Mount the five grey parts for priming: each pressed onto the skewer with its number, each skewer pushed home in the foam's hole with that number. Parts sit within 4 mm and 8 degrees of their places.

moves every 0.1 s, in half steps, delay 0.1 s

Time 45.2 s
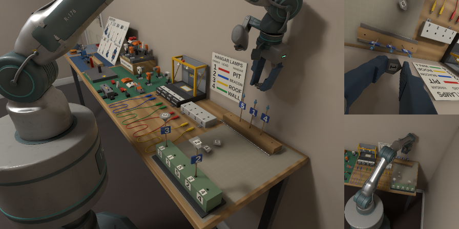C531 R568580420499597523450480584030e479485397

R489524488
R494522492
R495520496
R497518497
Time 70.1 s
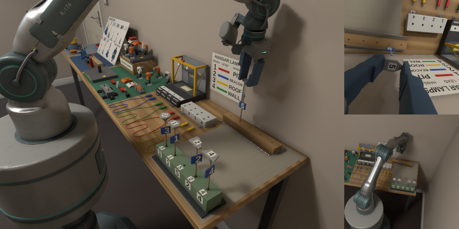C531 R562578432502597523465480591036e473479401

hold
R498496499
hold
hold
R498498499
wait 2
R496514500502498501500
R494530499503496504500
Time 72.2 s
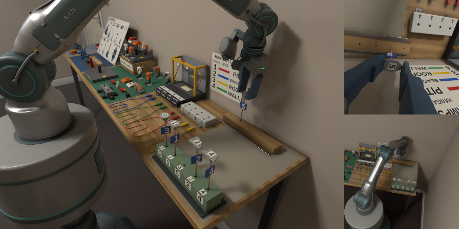C531 R563589431501597523464479591036e478484402

R494478499
R496466500
R496470500
hold
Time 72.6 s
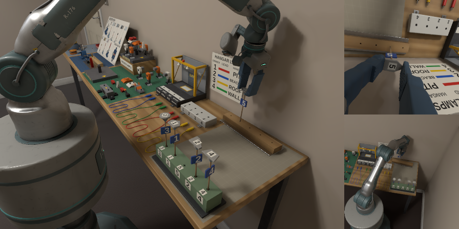C531 R562585431500597524464478591036e476482401

hold
hold
hold
R491474492500508500500
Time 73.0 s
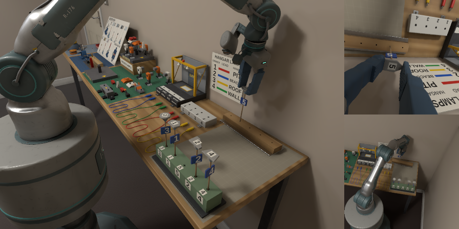C531 R562585431500597524464478591036e476482401

R483452481500518500500
R468438459498534499500
R454440440499546502500
R445442429499552502500
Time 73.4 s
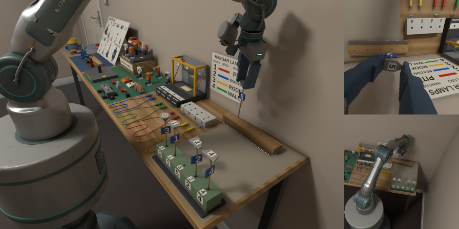C531 R556574423506597523486478597036e466472397

R444448426500554500500
R441452422498556500500
R440454421498556502500
R439458420498554502500
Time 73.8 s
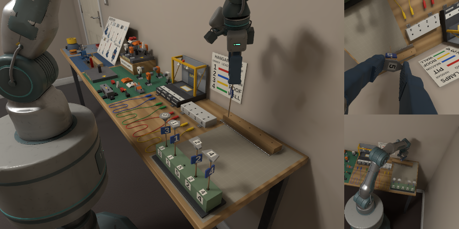C531 R544563407515597519526478594036e448460390

R439462420498554502500
R437468417498556502500
R435472416498556501500
R435480413498556501500
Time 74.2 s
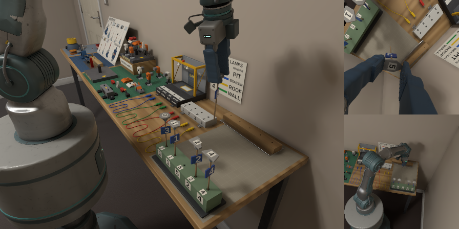C531 R531557389521597511561478576036e431453386

R434490414498552501500
R436506416498538501500
R438526421499522501500
R449552435
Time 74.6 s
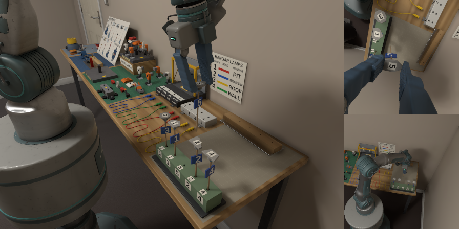C531 R517558371524597505581477555036e420450384

R462570453499502501500
R478570474
R491554489
R496528499
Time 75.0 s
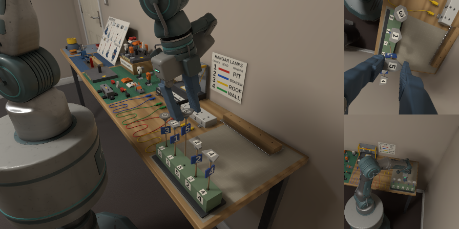C531 R512572364523597505581478554036e424451382

hold
hold
hold
hold
R497498500
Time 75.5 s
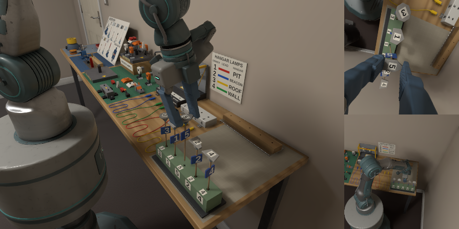C531 R512573364523597505581478554036e425451382

R496504502499500499500
R497512503
R499518504499500499500
R497520503
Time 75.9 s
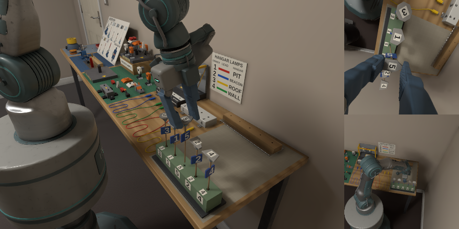C531 R512576365523597504581478554036e426452381

R499522501
R499524501
R499528501
R497526500
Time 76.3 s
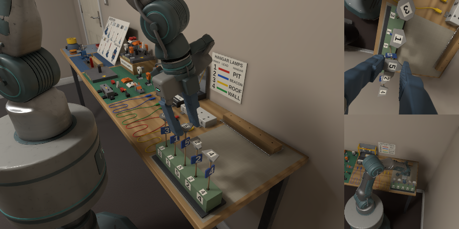C531 R512582365523597504581478554036e430453380

R497526500
R500530500
R501526501
R501528501
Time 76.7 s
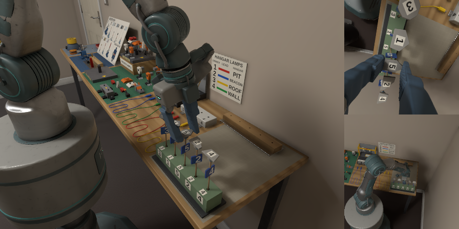C531 R512585365523597503581479554036e434454380

R500522500
R499510501
R497502500
R497502500
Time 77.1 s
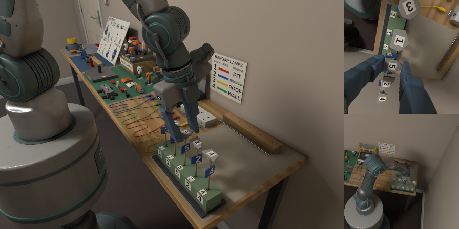C531 R512585365523597503581479554036e433454380

hold
hold
R497502500500500500540
R499502501500500500540
R499502501500500500540
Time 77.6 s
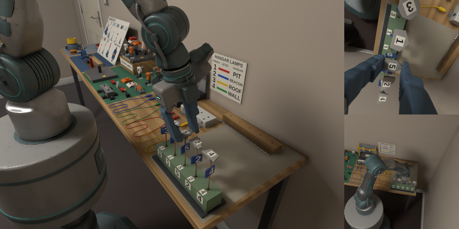C531 R512585365523597503581479554041e433454380

R497500500500500500540
hold
hold
R497484500
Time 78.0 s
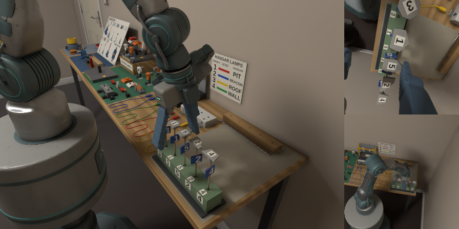C531 R512585365523597503581479554090e433454380

R499462501
R497438503
R496424502
R497416500
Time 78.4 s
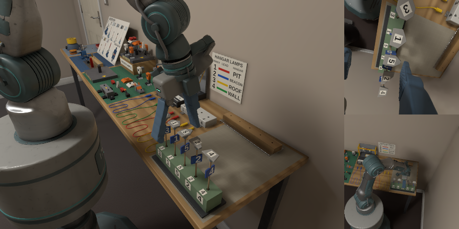C531 R512576365523597503581479554090e425451382

R497416500
R496426502
R496442502
R499464501
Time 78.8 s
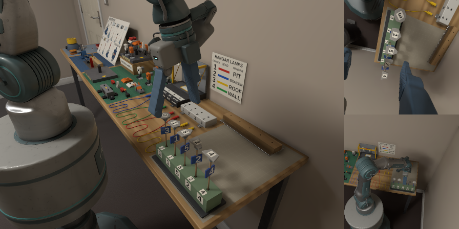C531 R512560365523597503581479554090e416450384

hold
hold
hold
hold
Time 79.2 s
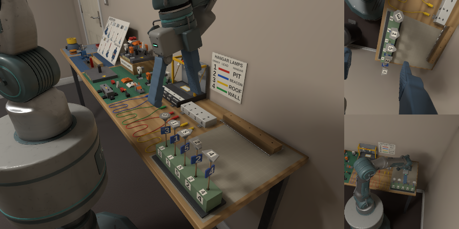C531 R512557365523597503581479554090e416450384

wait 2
R496496502
hold
R496498502
hold
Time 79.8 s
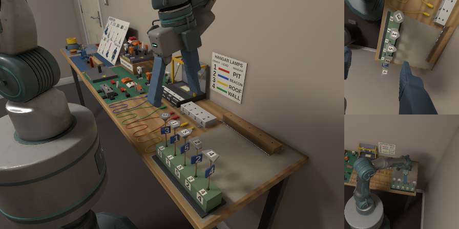C531 R512557365523597503581479554090e416450384

hold
hold
hold
hold
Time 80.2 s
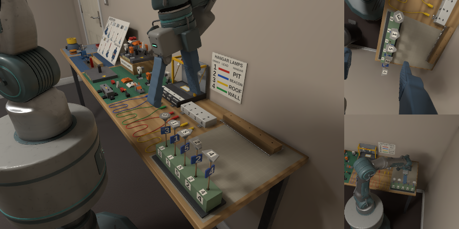C531 R512557365523597503581479554090e416450384

hold
hold
hold
hold
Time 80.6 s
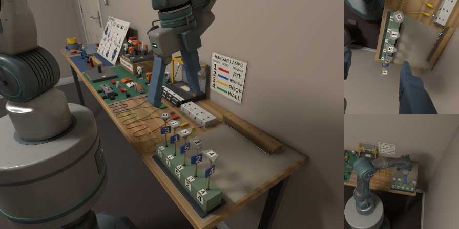C531 R512557365523597503581479554090e416450384

done
